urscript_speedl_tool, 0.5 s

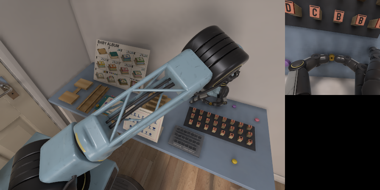R 402 737 599, -4 100 1, -94 -4 35, 12, tips 0 -21 157, 30 113 166, 0 15 160, -30 114 166. Base. Camera 1540, -3 73 68, 100 4 0

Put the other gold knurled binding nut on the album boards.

speedl(in_tool([0.020, 0.060, -0.082, 0.00, 0.01, -0.01]), a=5)
rq_move(254)
set_thumb([0.000, 0.000, 0.000])
set_index([0.000, -0.016, 0.011])
set_middle([0.000, 0.000, 0.000])
set_ring([0.000, -0.016, 0.010])
set_base([0.000, 0.000, 0.000])
